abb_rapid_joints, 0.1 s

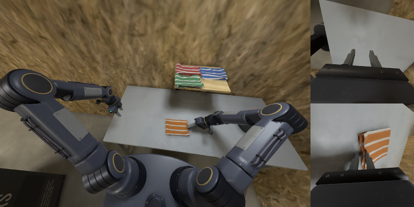R joints 33 55 8 94 14 43 -42, 442 -217 25, -4 64 -76, -5 76 64, 21. L joints 30 26 13 108 -26 41 -86, 426 325 150, 6 -12 -99, 99 9 5, 44. Torso joints 584. Base. Head 8 52. Camera 48 11 790, 61 9 -79, 14 -99 0
T_ROB_R: MoveAbsJ [32.9,55.4,8.5,94.4,14.3,42.8,-42.1], vmax, fine, tool0;
T_ROB_R: g_MoveTo 20.6;
T_ROB_L: MoveAbsJ [30.2,26.4,12.6,108.1,-25.9,40.8,-86.0], vmax, fine, tool0;
T_ROB_L: g_MoveTo 43.6;
Set_torso [583.6];
Set_base [0.0,0.0,0.0];
Set_head [8.1,52.0];

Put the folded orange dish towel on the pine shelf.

T_ROB_R: MoveAbsJ [33.4,54.8,7.9,93.2,13.5,44.7,-42.5], vmax, fine, tool0;
T_ROB_R: g_MoveTo 22.6;
Set_head [7.9,51.9];
